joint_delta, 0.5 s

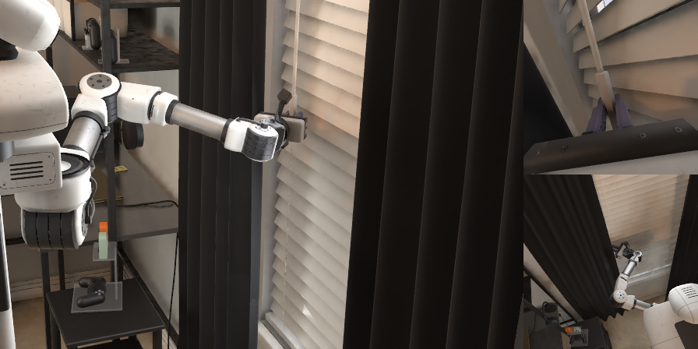R joints -68 113 93 114 160 88 -102, 838 233 1246, 71 71 0, 71 -71 0, 16. Torso joints 686. Camera 21 -1335 1742, 40 85 -34, 91 -41 4

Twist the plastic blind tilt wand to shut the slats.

R676507573330417741488493
